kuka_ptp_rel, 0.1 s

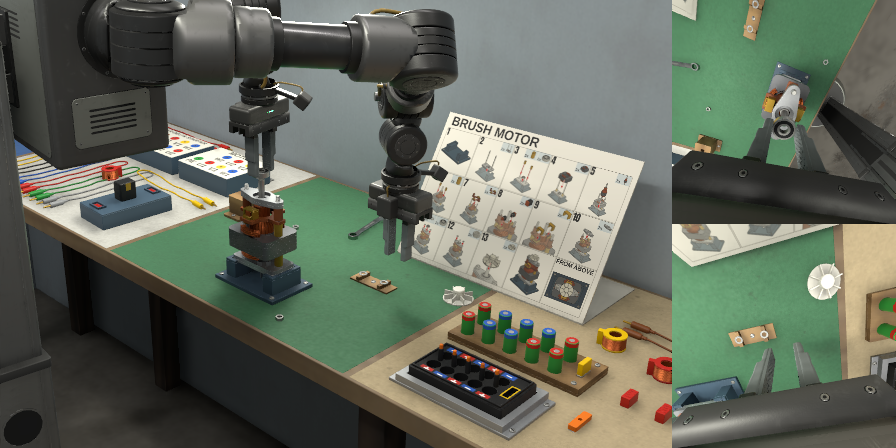R joints 87 26 -120 87 -59 -1 -37, 540 -239 973, 0 0 -100, 15 -99 0, 27. L joints 100 -9 -105 107 -71 5 -48, 377 -46 1111, 0 0 -100, -96 -28 0, 30. Torso joints 928. Base. Camera -483 -1360 1678, 57 72 -40, 79 -61 1

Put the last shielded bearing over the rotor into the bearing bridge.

L: PTP_REL {A1 -0.31, A2 -0.13, A3 -0.27, A4 -0.33, A5 0.12, A6 -0.25, A7 -0.22}
L: GRIP(26.5)
